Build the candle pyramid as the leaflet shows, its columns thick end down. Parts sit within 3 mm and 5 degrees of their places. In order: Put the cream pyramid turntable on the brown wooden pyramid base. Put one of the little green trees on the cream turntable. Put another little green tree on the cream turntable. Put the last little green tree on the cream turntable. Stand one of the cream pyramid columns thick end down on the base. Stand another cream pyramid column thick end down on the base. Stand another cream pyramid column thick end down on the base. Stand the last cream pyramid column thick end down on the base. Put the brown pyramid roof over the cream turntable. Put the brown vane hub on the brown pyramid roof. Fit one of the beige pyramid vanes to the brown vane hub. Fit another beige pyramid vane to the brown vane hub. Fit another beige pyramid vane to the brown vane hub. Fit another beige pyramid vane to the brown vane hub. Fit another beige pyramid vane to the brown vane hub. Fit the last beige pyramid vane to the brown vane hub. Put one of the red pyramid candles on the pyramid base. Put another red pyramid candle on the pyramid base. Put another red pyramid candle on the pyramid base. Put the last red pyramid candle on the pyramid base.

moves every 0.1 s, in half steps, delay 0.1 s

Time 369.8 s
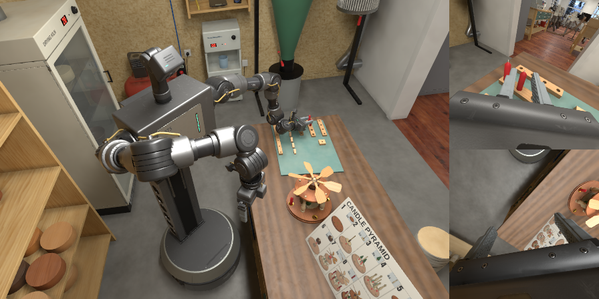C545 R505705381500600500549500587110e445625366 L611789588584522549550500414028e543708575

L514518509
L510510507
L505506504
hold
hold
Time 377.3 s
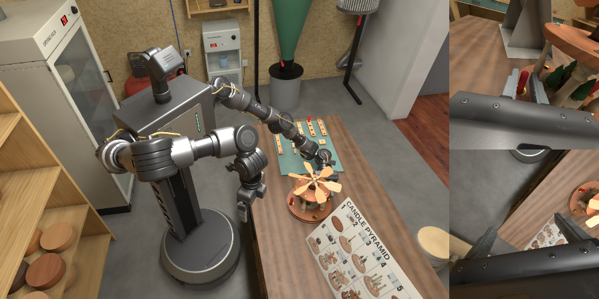C545 R505705381500600500549500587110e445625366 L602793447492523403400500508024e551734520

hold
hold
hold
L502500513
L503500530500500500504
L503498556
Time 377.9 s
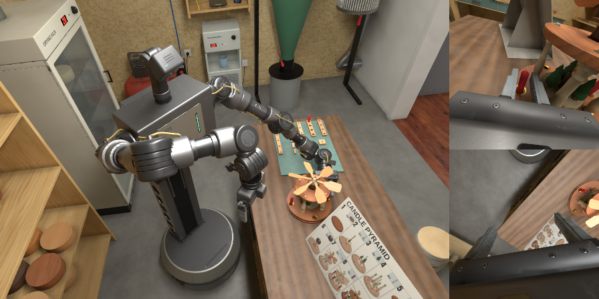C545 R505705381500600500549500587110e445625366 L602793447492523403400500508024e551734521

L503496575500498500500
L507492595500488500500
L511486609501480498500
L514478614503466499500
L513470616504456499500
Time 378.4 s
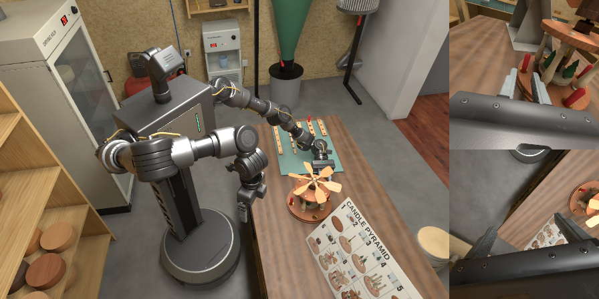C545 R505706381500600500549500587110e445625366 L604792466499524403400500501028e550731536

L511466615506446502500
L511462617506440502500
L511458615505438504500
L512456613505438504500
L510452612503440503500
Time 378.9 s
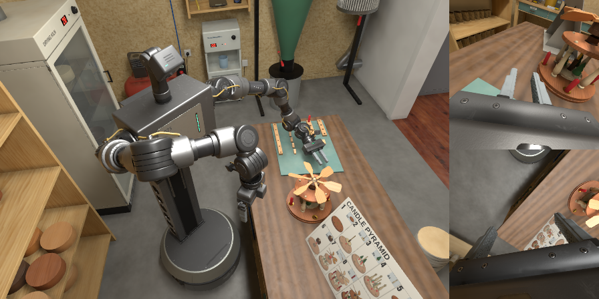C545 R504705381500600500549500587110e445625366 L607783496542528414410500457028e550708566

L508452614503438503500
L508450614505438504500
L506448613504438506500
L506446613503440505500
L503448614503438505500
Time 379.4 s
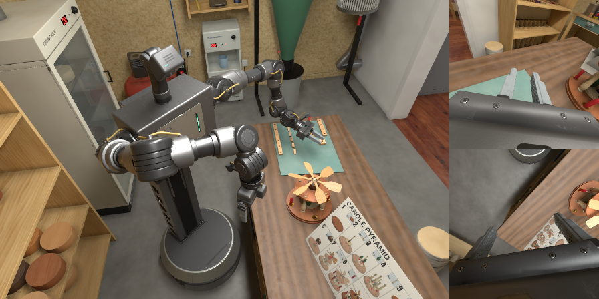C545 R505705381500600500549500587110e445625366 L609771524578534448445500417028e546690578

L503452616503438505500
L499454620503438505500
L498460623500438506500
L496468625500438506500
L496480625500438506500
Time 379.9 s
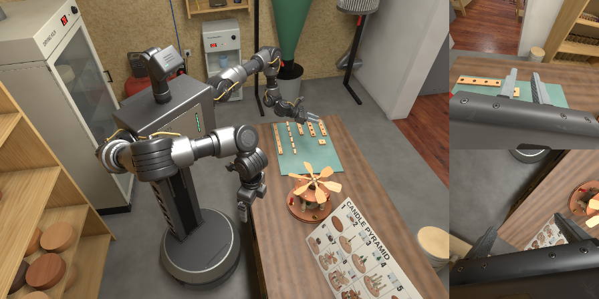C545 R505705381500600500549500587110e445625366 L609759554592539495494500400028e543674583

L494494624500438506500
L494516616498442506500
L494534599499448504500
L492560584499452504500
L493586569496456505500
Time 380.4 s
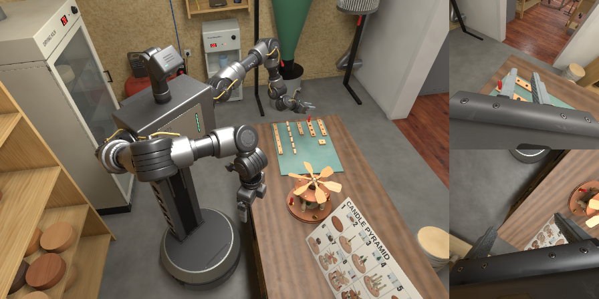C545 R504705381500600500549500587110e445625366 L608759583582543538542500409028e541666584

L495598549497466503500
L497596528499476504500
L500580513499486502500
L503558505499492502500
L501534503
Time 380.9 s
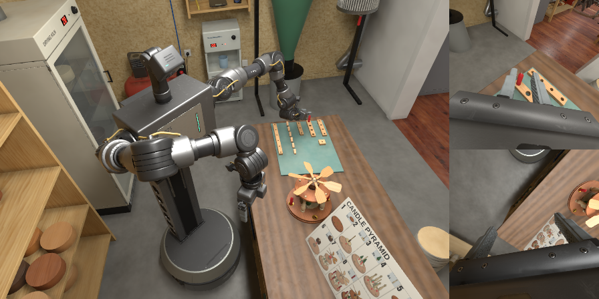C545 R505705381500600500549500587110e445625366 L607780594569545557564500423028e546683579

hold
hold
hold
hold
L502502501
L507510504
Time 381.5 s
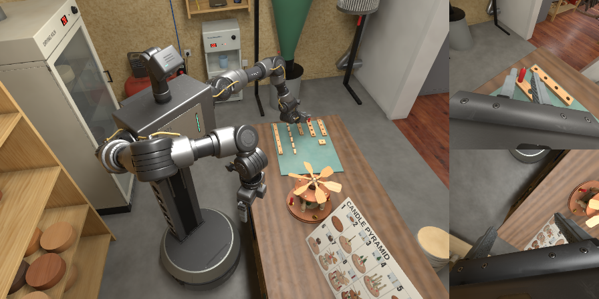C545 R505705381500600500549500587110e445625366 L607785595568545558565500424028e547687577

L511518510
L518524516
L521526519
L520526517
L517522514
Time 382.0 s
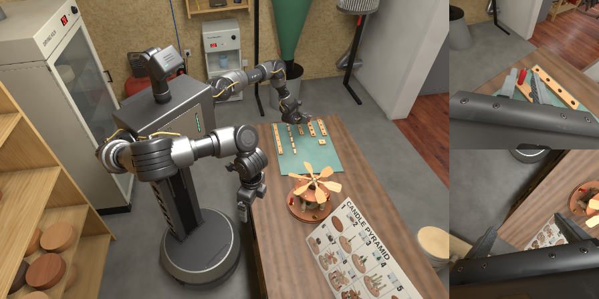C545 R505705381500600500549500587110e445625366 L611789598568545558565500424028e548692575

L513518511
L510512509e506512489
Le504506493
L502502501
hold
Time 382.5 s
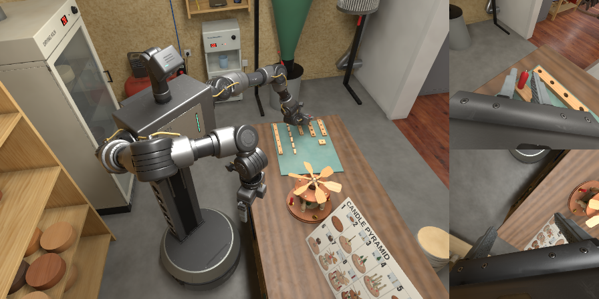C545 R505705381500600500549500587110e445625366 L614793600568545558565500424028e549696573

L500500500
hold
L500498500500500500472
hold
hold
hold
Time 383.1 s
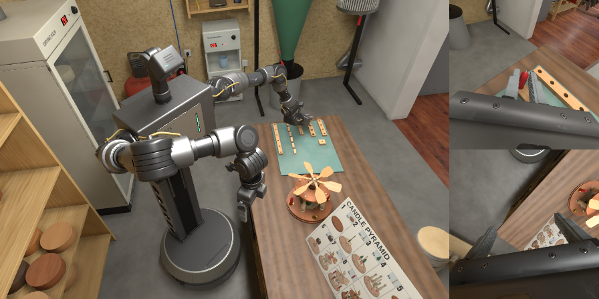C545 R505705381500600500549500587110e445625366 L614793600568545558565500424013e549696573

hold
hold
L500494500
L500484500
L500478500
L498476499
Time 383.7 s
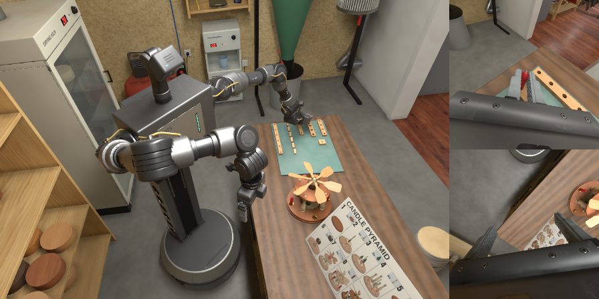C545 R505705381500600500549500587110e445625366 L614792600568545558565500424012e549695573

L498482499
hold
L500498500
hold
hold
L497478503
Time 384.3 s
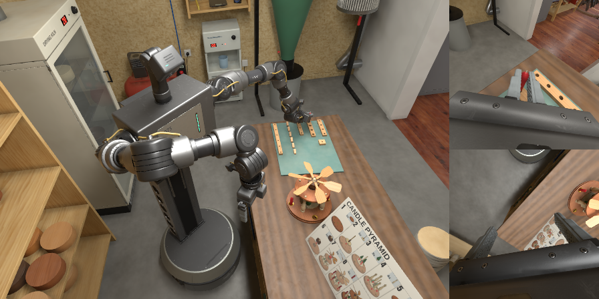C545 R505705381500600500549500587110e445625366 L614789600568545558565500424012e548692575

L494452506
L486420519500496500500
L479404527500494500500
L471390537500490500500
L469390538500488500500
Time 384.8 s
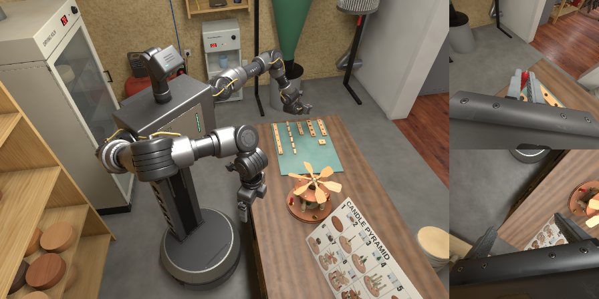C545 R505705381500600500549500587110e445625366 L611773604566546560567500426012e545680581

L468392542500486500500e450418537
L467390544500486500500e444426539
L464392545500486500500
L464390545500488500500
L465392543500488500500
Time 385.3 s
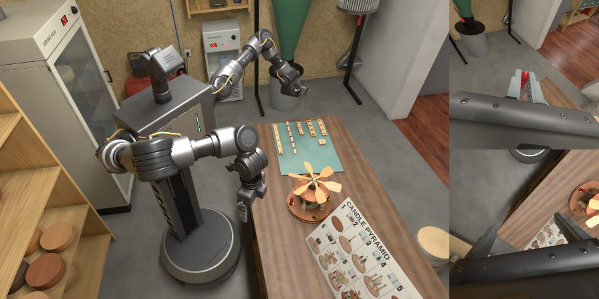C545 R505705381500600500549500587110e445625366 L602745615559546567575500434012e532659590

L466392542500486500500
L466392542501486498500
L465392543501488498500
L468404542500490500500e441450508
L471418539
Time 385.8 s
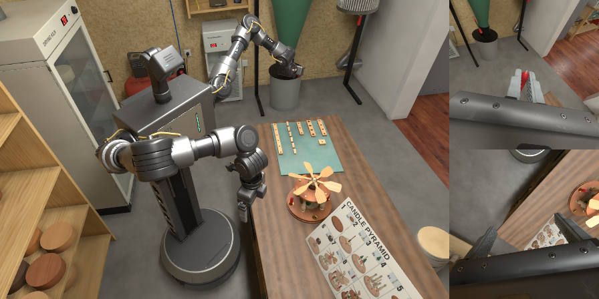C545 R505706381500600500549500587110e445625366 L594719625552546572581500442012e517643594

L478454529500496500500
L486488519
L493508508
hold
hold
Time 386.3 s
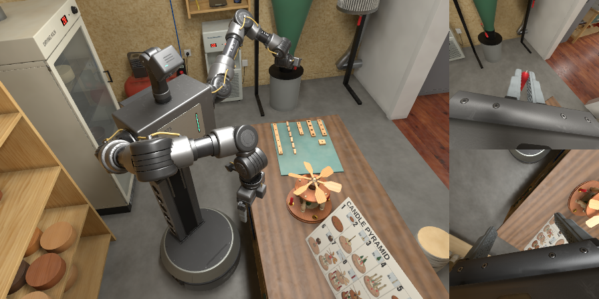C545 R505705381500600500549500587110e445625366 L590711631550546573583500444012e509637595

hold
hold
hold
hold
B500500495
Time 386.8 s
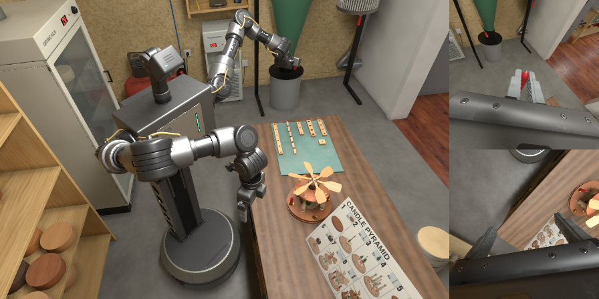C545 R504705381500600500549500587110e445625366 L589711631550546574583500444012e509637595

B500500485
B500500473
R497500495 L499496496 B500500463
L502496494502500501500 B500500453
R497500497 L502498494 B500500443
